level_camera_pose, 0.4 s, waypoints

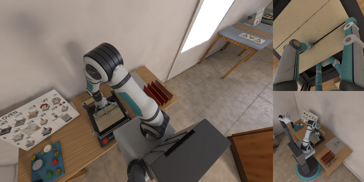R -280 777 325, 11 98 -17, -55 20 81, 59, tips 0 -40 146, 103 -34 138, 22 30 146, -21 30 146, -102 -35 138. Base. Camera 844, 0 83 56, 100 0 0
R430694331511598483445520581059t500500500i500500500m500500500r500500500l500500500 B500500500

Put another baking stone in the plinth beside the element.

R430694331511598483445521581065t500498500i503499498m502504500r497504500l498500498
